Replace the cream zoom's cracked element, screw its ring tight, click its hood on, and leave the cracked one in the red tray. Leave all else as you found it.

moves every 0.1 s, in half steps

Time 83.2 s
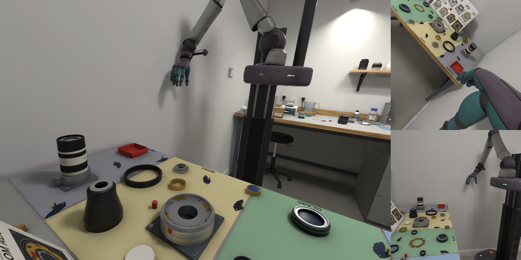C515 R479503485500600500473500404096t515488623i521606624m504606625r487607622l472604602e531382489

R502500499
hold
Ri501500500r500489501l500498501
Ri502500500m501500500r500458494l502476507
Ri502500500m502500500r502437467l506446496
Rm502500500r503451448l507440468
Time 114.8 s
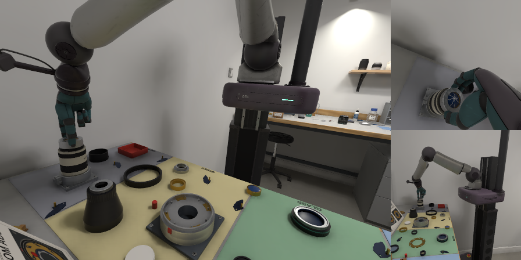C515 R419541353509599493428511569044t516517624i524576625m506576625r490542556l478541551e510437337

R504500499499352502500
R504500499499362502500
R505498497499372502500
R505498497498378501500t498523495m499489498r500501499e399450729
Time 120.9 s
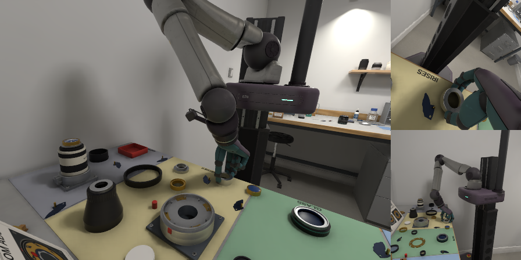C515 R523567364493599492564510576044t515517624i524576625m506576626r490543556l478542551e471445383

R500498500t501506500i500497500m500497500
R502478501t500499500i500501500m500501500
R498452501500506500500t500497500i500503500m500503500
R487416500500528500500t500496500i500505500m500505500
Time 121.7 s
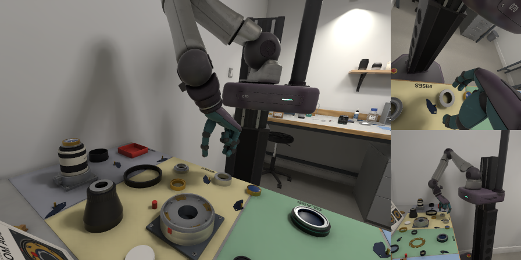C515 R513546363492600496590509543059t515509624i524584625m506584626r490541561l478540555e474430404

R372416488501606496500t500501500l500500503
R362432487499606496500t500501500r500500502l500500503
R353444487499606496500r500500502l500500502
R349456488499606498500r500500502
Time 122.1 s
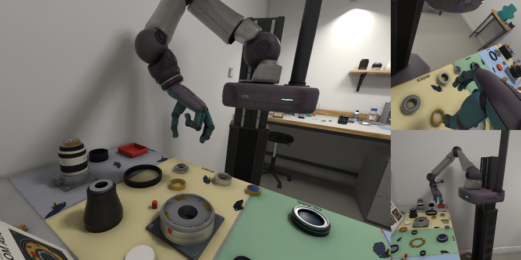C515 R492535361494600501599507488058t515510624i524584625m506584626r490540564l478540558e480424423

R345464488499604498500r500500502l501500501
R345470488499602498500r500500502
R345476488497602497500
R345482488496602499500l500499501
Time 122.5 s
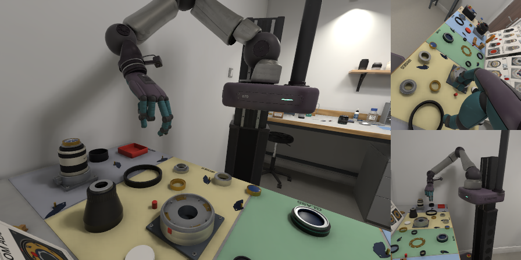C515 R468530358497600503578505437058t515510624i524584625m506584626r490540566l479540559e482424431

R345488488496604499500e498516520
R345494488496606499500
R347500489496608499500
R350508490498608501500
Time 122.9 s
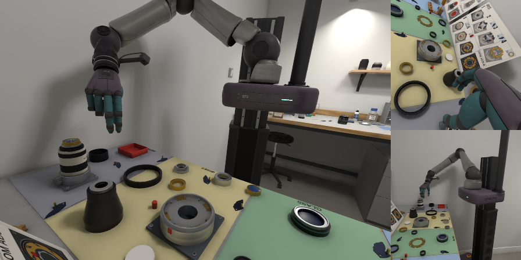C515 R444530356500600503531503405058t515510624i524584625m506584626r490540566l478539560e481427433

R357514490498610501500
R372524488497610503500
R388530491495608503500
R421540493497592503500
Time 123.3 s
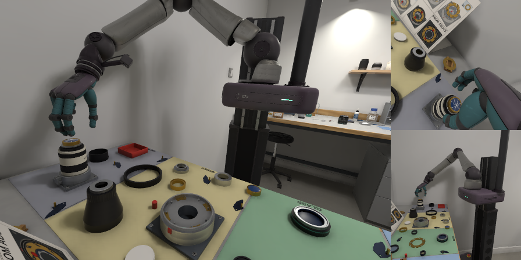C515 R424533354501600501474501403058t515510624i524584625m506584626r490540566l478539560e479427428

R449548495497572503500
R478546497499546504500
R492540500
R500524500
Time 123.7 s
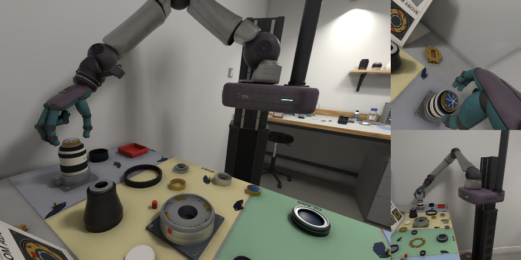C515 R419540354500600500450500413058t515510624i524584625m506584626r490540566l478539560e477427422

hold
hold
hold
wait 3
Rt500505500i500495500m500494499
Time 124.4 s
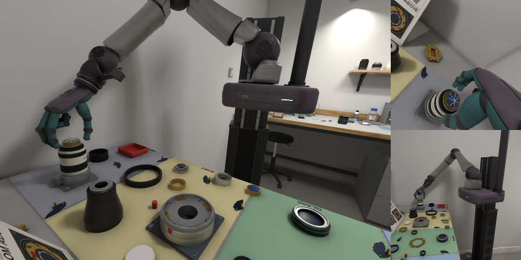C515 R419541353500600500450500414058t515510624i524584625m506584626r490540566l478539560e477428422

hold
Rt500505500i500495500m500495500
Rt500504500i500495500m500495500
Rt500504500i500495500m500495500
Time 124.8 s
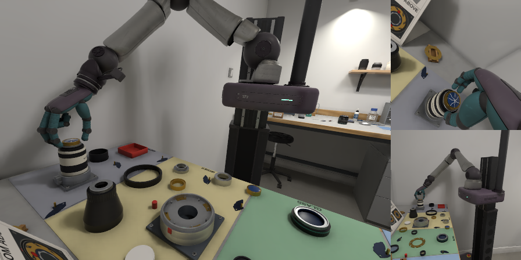C515 R419541353500600500450500414046t515516624i524577625m506577625r490540566l478539560e477428422

Rt500504500i500495500m500495500
Rt500504500i500495500m500495500
Rt500504500i500495500m500495500
Rt500504500i500495500m500499500
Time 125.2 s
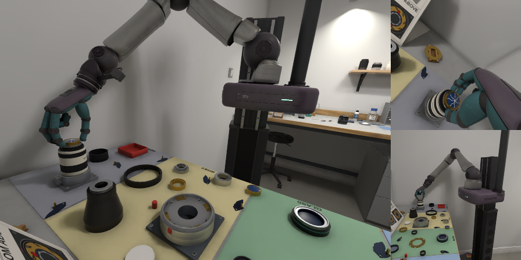C515 R419541353500600500450500414036t515521624i524571626m506572625r490540566l478539560e477428422

Rt500504500i500500499m500501500
Rt500502500i500499500m500498500
Rt500505499i500496499m500495499r500500499l500500498
Rt500509498i499493499m500493498r500500497l501500497
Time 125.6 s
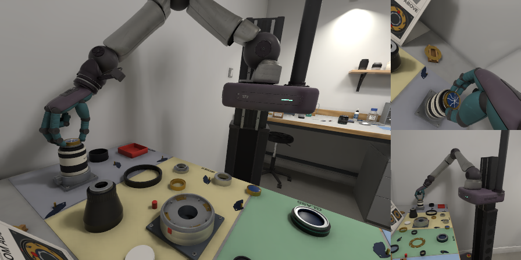C515 R419541353500600500450500414033t515523624i524570625m506571626r490540565l478539559e477428422

Rt501510498i499493499m500493498
Rr500500497l501501497
R503492503r500500497
R503480503500502500500r500500497l501500498
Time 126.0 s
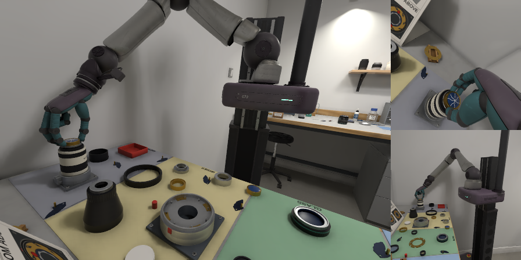C515 R419541353500600500450500414032t515523624i524570626m506571626r490540561l479540555e477428422

R506460508500510500500r500500497l500500498
R509440517500520500500
R519426539500536500500r500501497l500500498
R532420566500552500500
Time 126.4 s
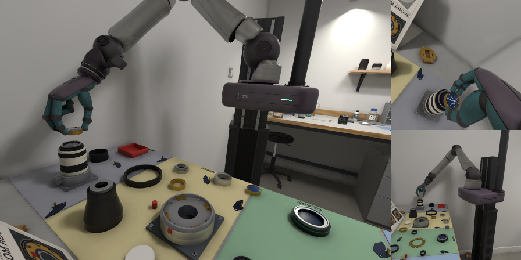C515 R421532357500600500440500420032t516523624i524570626m506570625r491541558l479540553e482421421

R542430594500562500500l500501498
R551450614500568500500r499501498
R556476626500568500500
R557500628500568500500
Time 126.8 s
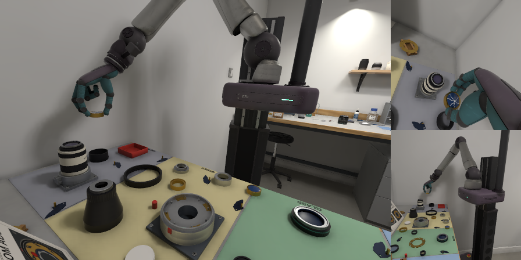C515 R428525374500600500416500446032t516523624i524570626m506570625r490542556l478541551e495406420

R556522626500566500500r500502499l500501499
R555542621500564500500
R551564614502560499500
R546582602502558499500
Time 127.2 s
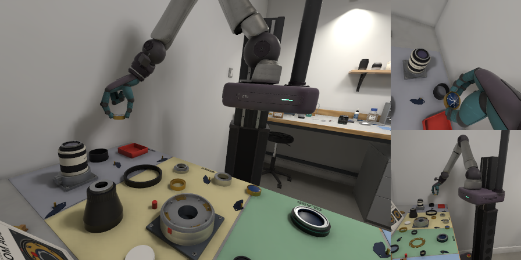C515 R435532393500600499403500478032t516523624i524570626m506570625r490543556l478542551e500403422

R539602585502552499500e441556534
R532612568502546501500e426578542
R525614547500538500500e421590541
R516604530500528500500e427588528
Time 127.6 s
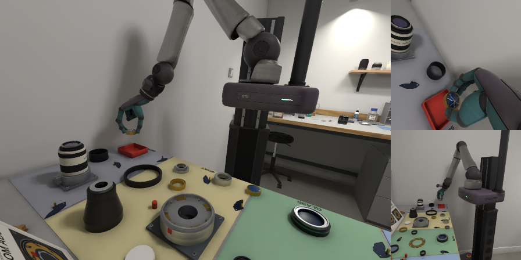C515 R440549403500600500400500502032t516523624i524570626m506570625r490543556l478542551e490413428

R510582516500520500500e443572516
R506558508502512501500e460554509
R505532504
hold
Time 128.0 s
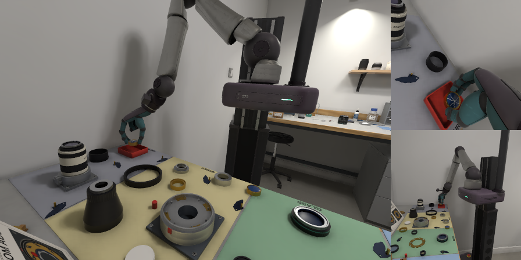C515 R441558405500600500400500509032t516523624i524570626m506570625r490543556l478542551e483423430

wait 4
R501500498
hold
R499500498
R501498498
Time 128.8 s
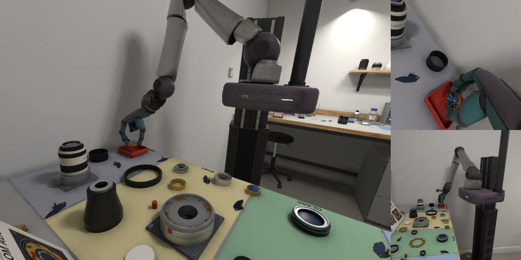C515 R440559405500600500400500509032t516523624i524570626m506570625r490543556l478542551e482424430

hold
hold
R506512502
R508526502
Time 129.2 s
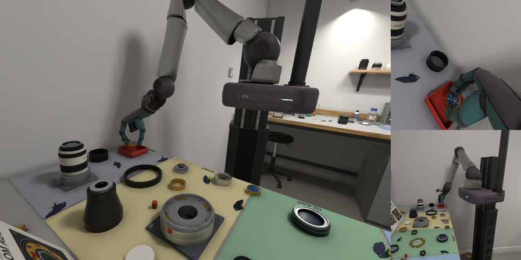C515 R441559404500600500400500509032t516523624i524570626m506570625r490543556l478542551e482424430

R508534502
R506534502
R504530501
R504524501
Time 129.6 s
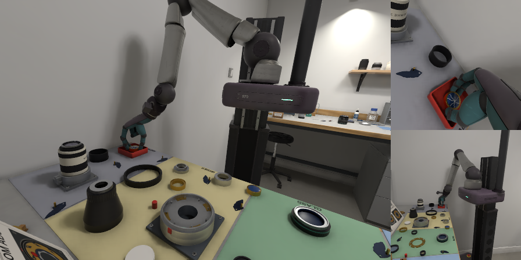C515 R441565405500600500400500509032t516523624i524570626m506570625r490543556l478542551e479429431

R502516499
hold
hold
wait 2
R502500501t500505499i500497499m500497499
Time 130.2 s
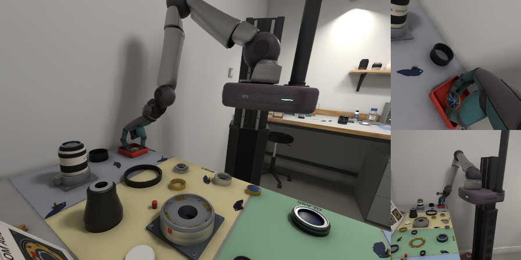C515 R441566405500600500400500509032t516523624i524570626m506570625r490543556l478542551e478431432

R502498501t500501500i500499500m500499500
R502480501t500498500i500502500m500502500
R504456495t500496500i500505500m500505500
R518434470500502500500t500495500i500507500m500506500r500499502l500499501
